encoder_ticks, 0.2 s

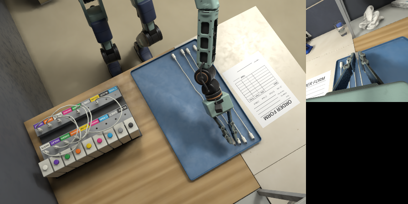R joints -35 86 -40 71 5 -26 -130, 835 127 72, 88 3 -47, -2 -99 -10, 12. Torso joints 388. Base. Camera 827 -225 1160, -23 12 -96, 45 89 0
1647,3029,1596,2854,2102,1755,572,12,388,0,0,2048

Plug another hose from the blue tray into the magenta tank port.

1640,2949,1637,2946,2098,1765,619,0,388,0,0,2048
